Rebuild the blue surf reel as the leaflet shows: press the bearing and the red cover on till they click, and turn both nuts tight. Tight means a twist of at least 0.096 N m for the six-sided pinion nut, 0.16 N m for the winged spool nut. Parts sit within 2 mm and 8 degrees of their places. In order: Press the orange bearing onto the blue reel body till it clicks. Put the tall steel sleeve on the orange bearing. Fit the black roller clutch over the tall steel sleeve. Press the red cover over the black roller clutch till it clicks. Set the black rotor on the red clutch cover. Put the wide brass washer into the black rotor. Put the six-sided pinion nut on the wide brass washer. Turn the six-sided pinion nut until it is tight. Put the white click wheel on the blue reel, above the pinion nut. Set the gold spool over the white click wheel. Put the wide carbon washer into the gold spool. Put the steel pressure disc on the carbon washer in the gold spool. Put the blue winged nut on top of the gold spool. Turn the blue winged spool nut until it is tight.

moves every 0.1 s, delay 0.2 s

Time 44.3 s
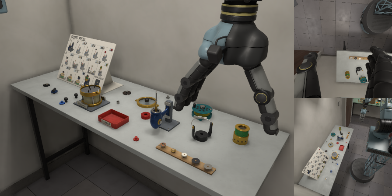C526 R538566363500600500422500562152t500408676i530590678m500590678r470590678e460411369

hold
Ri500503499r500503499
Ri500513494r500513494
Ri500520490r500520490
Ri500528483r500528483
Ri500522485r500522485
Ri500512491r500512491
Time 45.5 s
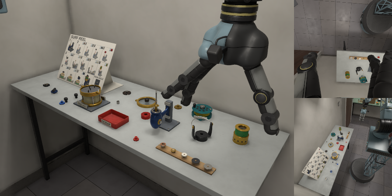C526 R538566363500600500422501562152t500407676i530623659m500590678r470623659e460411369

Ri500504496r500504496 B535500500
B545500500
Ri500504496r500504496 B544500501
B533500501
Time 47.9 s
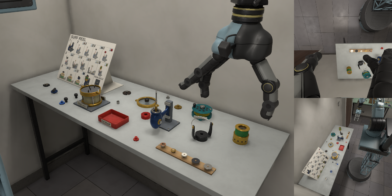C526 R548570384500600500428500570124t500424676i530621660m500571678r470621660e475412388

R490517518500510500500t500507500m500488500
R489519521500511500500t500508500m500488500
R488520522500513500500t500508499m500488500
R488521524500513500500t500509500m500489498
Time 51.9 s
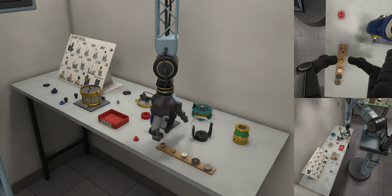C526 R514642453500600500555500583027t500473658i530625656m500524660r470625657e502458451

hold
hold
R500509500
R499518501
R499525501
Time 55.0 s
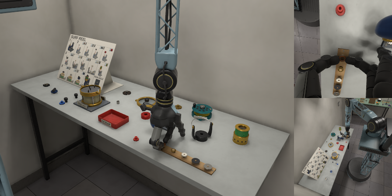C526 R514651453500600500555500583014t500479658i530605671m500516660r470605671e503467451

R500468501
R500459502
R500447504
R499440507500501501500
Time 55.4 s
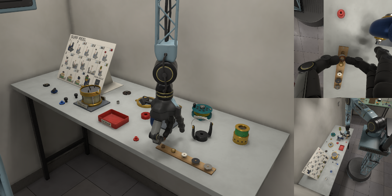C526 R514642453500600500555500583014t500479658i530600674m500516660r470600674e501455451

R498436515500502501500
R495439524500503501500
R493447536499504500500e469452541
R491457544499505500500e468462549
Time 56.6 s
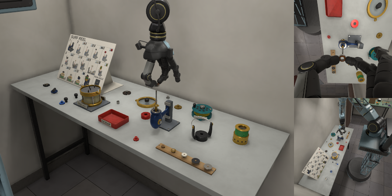C526 R507601483500600500565500576014t500479658i530600674m500516660r470600674e479421480

hold
hold
hold
R500508498
R499516497
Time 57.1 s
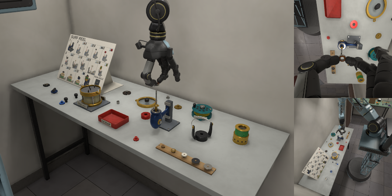C526 R508601484500600500565500576014t500479658i530600674m500516660r470600674e479421481

R499524497
R500526500
R500526500
R500522500
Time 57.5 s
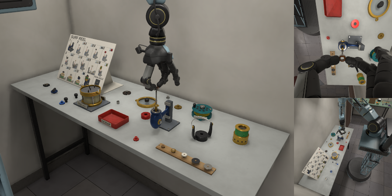C526 R507610483500600500565500576014t500479658i530600674m500516660r470600674e483428480

R500515500
R500508500
R500503500
hold
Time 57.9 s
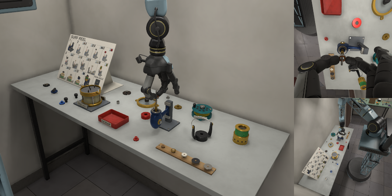C526 R508617483500600500565500576014t500479658i530600674m500516660r470600674e486434479

hold
hold
hold
R499506500
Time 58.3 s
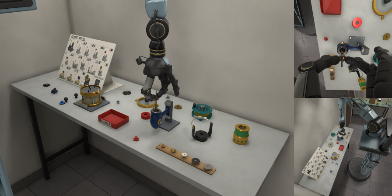C526 R508617483500600500565500576014t500479658i530600674m500516660r470600674e486434479

R499513500
R499520500
R501523500
R500521500
R500517500500500500500
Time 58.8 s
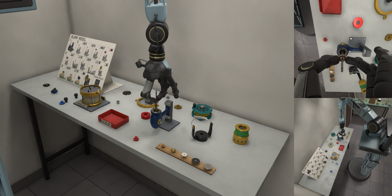C526 R507623483500600500565500576014t500479658i530600674m500516660r470600674e489441479

R500511500
R500507500
hold
hold
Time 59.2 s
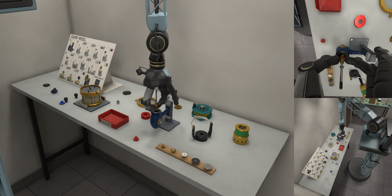C526 R507629483500600500565500576013t500479658i530600674m500515660r470600674e491446479

hold
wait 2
Rt500502499m500497499
Rt500499500m500499500
Rm500501500
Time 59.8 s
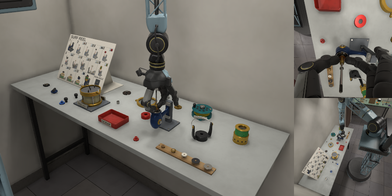C526 R507630483500600500565500576013t500479658i530600674m500515660r470600674e491446479

hold
Rt500498500i500506497m500504500r500506497
Rt500495500i500514491m500507500r500514491
Ri500516490m500507500r500516490
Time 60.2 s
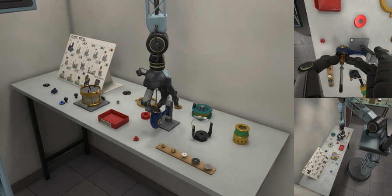C526 R507630483500600500565500576017t500477658i530603672m500518660r470603672e491446479

Rt500498500i500515490r500515490
Ri500511492r500511492
Ri500508494r500508494
hold
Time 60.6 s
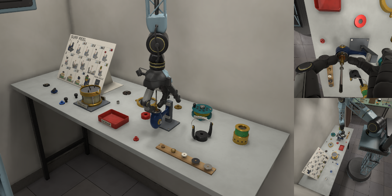C526 R507630483500600500565500576026t500474658i530620661m500523660r470620661e491446479

hold
Ri500501499r500501499
Ri500501499r500501499
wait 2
R499497500
R498493500
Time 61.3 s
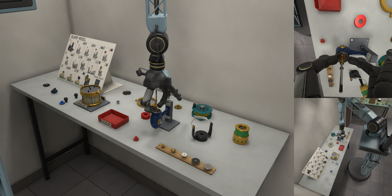C526 R507630483500600500565500576026t500474658i530624657m500523660r470624657e491446479

R498491500
R499492500
R500495500
hold
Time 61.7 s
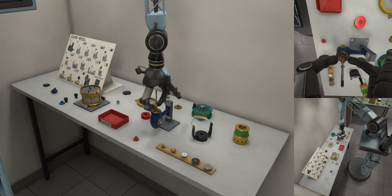C526 R507626483500600500565500576026t500474658i530625657m500523660r470625657e490443479

hold
Rt500502500m500498500
Rt500505500m500495500
Rm500495500
Rt500504500m500495500
Rt500504500m500495500
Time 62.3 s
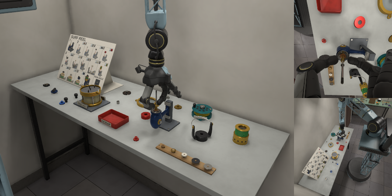C526 R507626483500600500565500576019t500478658i530625657m500520660r470625657e490443479

hold
Rt500504500
Rt500501498i500499501m500496498r500499501
Rt500505496i500495504m500489494r500495504
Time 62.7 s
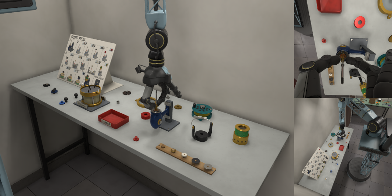C526 R507626483500600500565500576011t500481659i530625657m500515660r470625657e490443479

R500504500t500501499i500500499m500500501r500500499
R500508500t500501499i500499500m500498499r500499500
R500510499t500503499i500494505m500495498r500494505
R501510499i500494505m500493496r500494505
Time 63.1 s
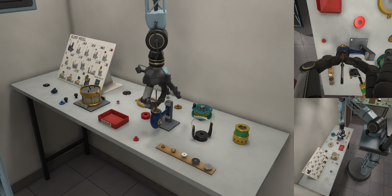C526 R507627483500600500565500576007t500483657i530622659m500513660r470622659e490444479

R500510500i500492506m500494497r500492506
R499511500i500492506m500496499r500492506
R499512500t500502500i500492505r500492505
R500514500t500503500i500492505m500495499r500492505
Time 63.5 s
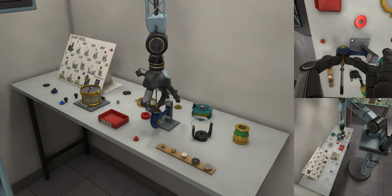C526 R507631483500600500565500576006t500483656i530615664m500512658r470615664e491448479

R500517500t500505499i500492505m500490497r500492505
R500519500t500509498i500494504m500484494r500494504
R500518499t500514496i500494504m500478490r500494504
R500518499t500517494i500492504m500473486r500492504
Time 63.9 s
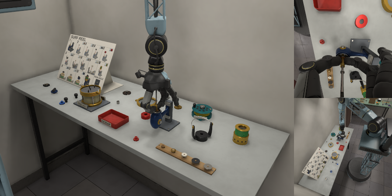C526 R507632483500600500565500576006t500483653i530605671m500513655r470605671e492449479

Rt500518493m500471484
Ri500494503r500494503
hold
hold
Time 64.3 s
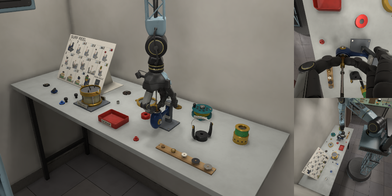C526 R507632483500600500565500576006t500484653i530598675m500513655r470597675e492449479

R500510500
R500501500t500514495m500477489
R500486499t500504498m500491497
R500469499t500499498m500500498
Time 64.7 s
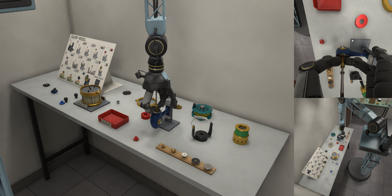C526 R507632483500600500565500576005t500484654i530595676m500513656r470595676e491448479

R500450500m500501497
R500442501t500498498
R499449503499502501500t500498500i500502499m500502500r500502499
R496460506499505501500t500494503i500516491m500507503r500516491e474465517
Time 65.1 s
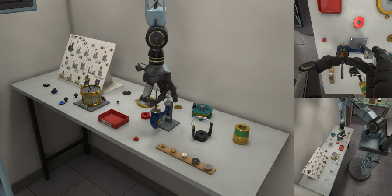C526 R507618483500600500565499576006t500483653i530595676m500513655r470595676e486432478

R491474514498510502500t500494504i500519489m500508504r500519489e474478529
R486486521497516502500i500519488m500507503r500519488
R479501530496523502500t500496502i500514490m500504502r500514490
R475513536496527501500i500511492m500503501r500511491
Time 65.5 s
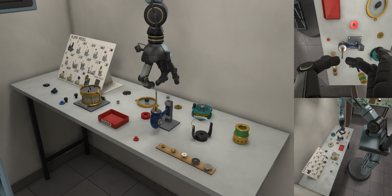C526 R504603486499600499572502569018t500478656i530610668m500519658r470610668e476422488

R470523542496531500500t500498501i500507494
R468529545496534500500i500504496r500504496
R467532546496536499500i500502498r500502498
R467532546496535499500r500502499
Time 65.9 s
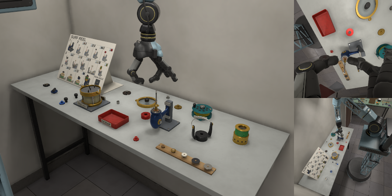C526 R492611504496600495596506529024t500475657i530623658m500523660r470623658e464431511

R468531545496534499500r500501500e451539557
R469530544496534499500
R470530543496533498500r500499501
R471530542495533497500
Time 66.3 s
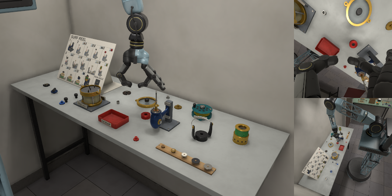C526 R479623522493599491598505479025t500475657i530625657m500523660r470625657e444446534

R472529540495532498500
R472527538496530498500
R476524534496526498500
R480522528496522498500
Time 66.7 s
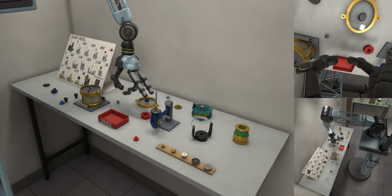C526 R468634537491599488582501443025t500475657i530625657m500523660r470625657e423463548

R485519522497516499500
R490517515498511499500e481524507
R495513509499507499500e488517504
R497509504500504499500
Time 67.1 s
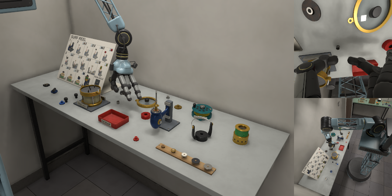C526 R460642548489598486563496422025t500475657i530625657m500523660r470625657e411475553

R498505502500502500500
hold
hold
R500500500
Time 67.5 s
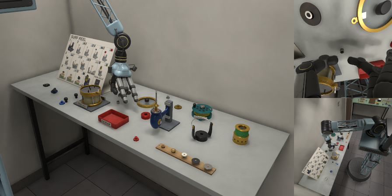C526 R459646549489598485558495419025t500475657i530625657m500523660r470625657e410478554

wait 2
R500509500
R500518500
R500524500
R500524500
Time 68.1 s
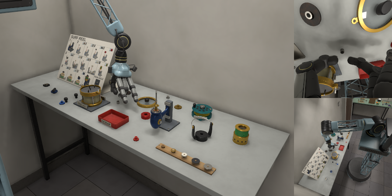C526 R459648549489598485558495419025t500475657i530625657m500523660r470625657e410481554

R499518500
R500511499
R501504500
hold
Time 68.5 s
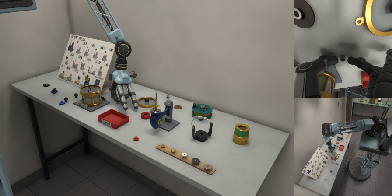C526 R459656549488598485558495419025t500475657i530625657m500523660r470625657e412487553

hold
Rt500501501m500499501
Rt500505501m500496501
Rm500495500
Rm500495500
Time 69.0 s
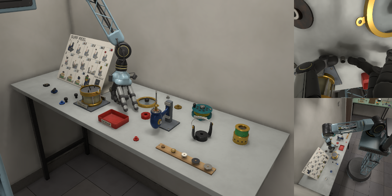C526 R459657549489598486558495419024t500475658i530625657m500523660r470625657e412487553

Rt500503500m500495500
Rt500503500m500495500
Rt500503500m500495500
Rt500499499m500499499
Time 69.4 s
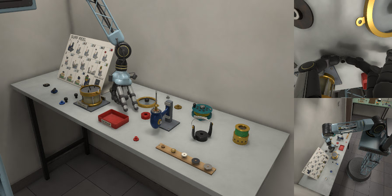C526 R459657549489598486558495419013t500480658i530625657m500516660r470625657e412487553

Rt500501499i500496503m500497498r500498502
Ri500493506r500494505
Ri500493506r500493506
Ri500494505m500497499
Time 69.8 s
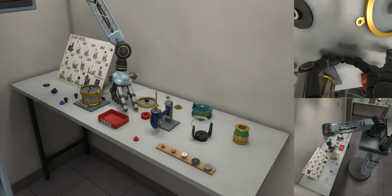C526 R459657549489598485558495419011t500480657i530621659m500515660r470623659e412488553

Ri500492506r500495504
Rr500497502
hold
Rt500502499r500498501
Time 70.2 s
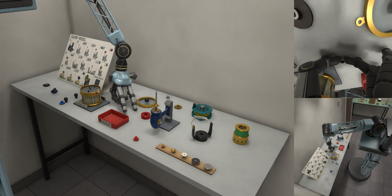C526 R459657549489598485558494419011t500480658i530615664m500514660r470616665e412488553

R500497500i500495503m500497499r500496502
R500489500i500494504r500495503
R500478500501499500500r500495503
R502468498501498500500r500498502
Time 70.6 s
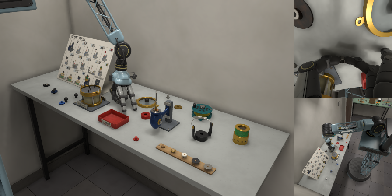C526 R459655549489598485558494419011t500480658i530611667m500514660r470611667e411486553

R505464493501494501500e500468500
R511466485501489502500i500501500r500501500
R517470476502482503500
R523472467502475502500
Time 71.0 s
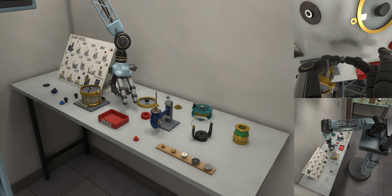C526 R462640545490598486567497426011t500480657i530610668m500514660r470610668e412473553

R528471461503470501500i500501499r500501499
R529469458503467501500
R531468455502466501500e544459471
R532467454502465501500i500498501m500496498r500498501e544459466
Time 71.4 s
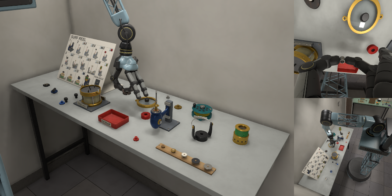C526 R472630532494599487589500455011t500480657i530611668m500514660r470611668e428457545

R532467453502464501500t500503499i500497502r500496502
R533466453501463501500i500496502r500496502
R533467453500463501500i500496502r500497502
R532468455500464501500
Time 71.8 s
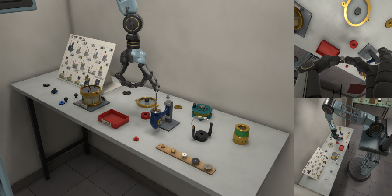C526 R485617513500599488600501504010t500481657i530608669m500514660r470607669e448439529

R530470457499466500500
R528475459499469500500
R525483465499473499500
R521491470499477498500
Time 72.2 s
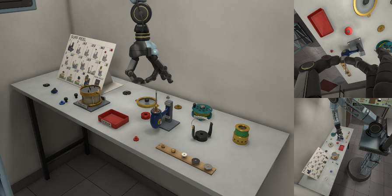C526 R499604494506599489584501555010t500481657i530606670m500514660r470606671e461425510

R516496476499482498500
R512498482499487498500
R509499489499491499500
R505500493499494500500
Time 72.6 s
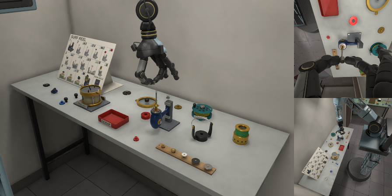C526 R505602485511599490569500572010t500481657i530606670m500514660r470606671e469422498

Rt500502499
R501500499500499500500t500501500i500502499r500501499
R500500500i500503498r500502498
Ri500503498r500503498
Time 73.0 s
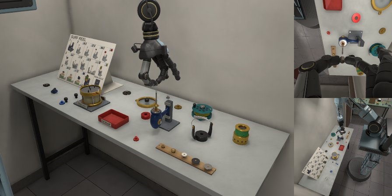C526 R507602483512599490565500576010t500480658i530606670m500514660r470606670e470422496

Rt500502499i500503498r500503498
hold
hold
R500507499501500500500
R500516499502500500500
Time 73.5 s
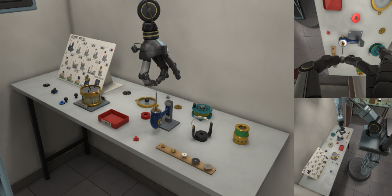C526 R507602483512599490565500576010t500480658i530610668m500514660r470609668e470422496

R500524499503500500500
R500526500504500501500
R499525499
R500521499
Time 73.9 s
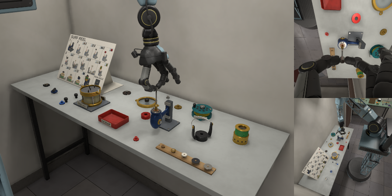C526 R507610483511599493565498576010t500480658i530610668m500514660r470609668e478428491

R500515501
R499509500
R500503500
hold
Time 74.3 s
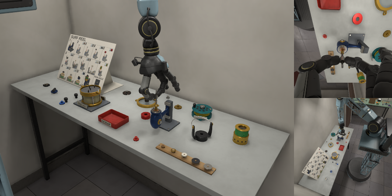C526 R507617483511599494565497576010t500480658i530610668m500514660r470609668e481434489

R500500500
hold
hold
hold
R500506500500499499500
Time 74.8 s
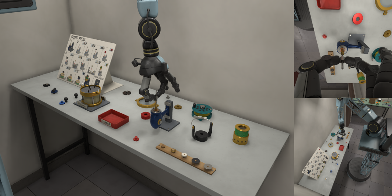C526 R507617483511599494565497576010t500480658i530610668m500514660r470609668e482435489

R500513500501499498500
R500520500
R500522500501500499500
R500521500
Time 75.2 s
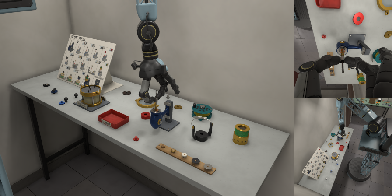C526 R507622483512599495564496576010t500480658i530610668m500514660r470610668e484439488

R499517500
R500511500
R500506500
hold
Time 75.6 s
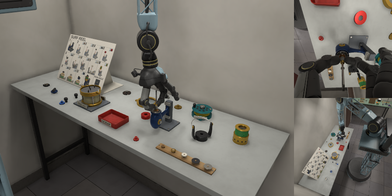C526 R507629483513599495564495576010t500480658i530610668m500514660r470610668e487446487

hold
hold
hold
hold
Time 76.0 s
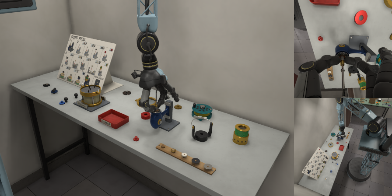C526 R507630483513599496564495576010t500480658i530610668m500514660r470610668e487446487

Rt500501500m500499500
Rt500500499m500499500
Rt500499500m500501500
Rt500499500
Rt500499500m500501499
